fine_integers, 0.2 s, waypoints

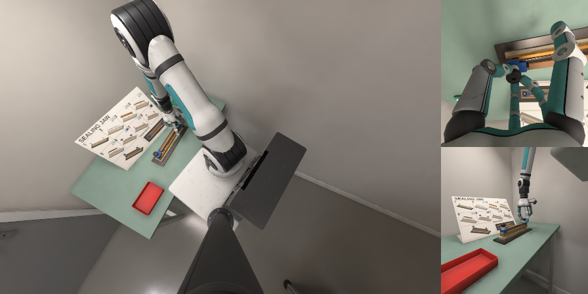R 495 -82 97, 0 0 -100, 81 59 0, 23, tips 0 -19 146, 89 -29 145, 10 15 145, -11 17 146, -89 -29 145. Base. Camera -24 142 927, 21 -29 -93, -81 -59 0
49508,-8159,9694,14151,28000,-53,2258,0,-1932,14551,8943,-2926,14489,997,1540,14485,-1127,1676,14594,-8912,-2867,14483,0,0,0

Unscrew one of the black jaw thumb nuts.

49345,-8245,9724,7241,30605,10,798,0,-227,13548,8945,-2946,14455,175,253,13664,-314,72,13660,-8875,-2853,14500,-6,-4,-1
